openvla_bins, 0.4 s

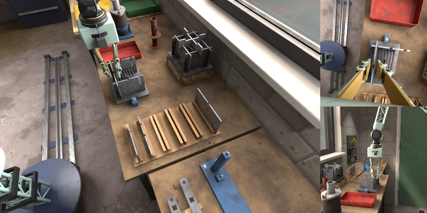R -212 -152 755, 4 58 81, 93 -32 18, 24. Camera 1429, -3 -59 -81

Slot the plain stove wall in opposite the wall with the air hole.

134 111 99 128 128 128 35
